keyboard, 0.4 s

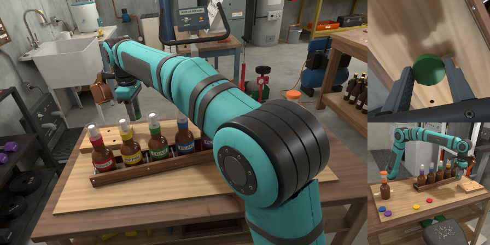R -210 418 693, 0 100 0, -16 0 -99, 41. Camera 553, -5 56 83, 100 8 0

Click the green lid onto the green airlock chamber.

> d35 r63 s52 e12 x10
